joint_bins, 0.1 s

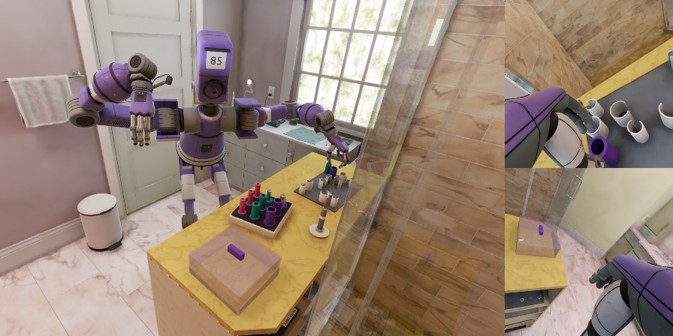R joints 158 67 -65 125 95 -110 63, 419 -251 289, 0 0 -100, 99 -14 0, 96, tips 15 -12 123, 21 106 124, 4 106 125, -13 107 122. L joints 128 121 -81 117 73 -67 38, 347 571 85, 0 0 -100, -79 -61 0, 41, tips 15 -19 124, 24 -75 125, 6 -75 125, -10 -40 66. Torso joints 218. Base. Camera 1283 -199 621, -83 31 -47, 30 95 8

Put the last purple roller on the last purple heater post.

128 128 128 128 128 128 128 255 128 128 128 128 128 128 128 128 128 128 128 128 128 128 127 128 128 129 128 111 128 128 128 128 128 128 128 128 128 128 128 128 128 128 128 128
